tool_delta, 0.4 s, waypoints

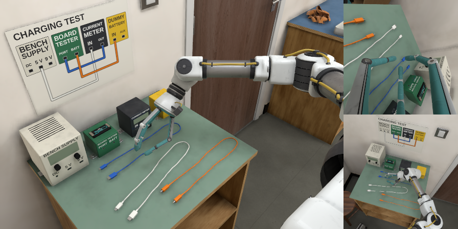R -108 696 670, -53 67 -52, -85 -39 36, 30, tips 0 -22 200, 19 11 200, -19 10 200. Camera 1593, -1 64 77, 100 1 0

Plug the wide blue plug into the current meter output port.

R476538620489518503501t500500500i500500500m500500500
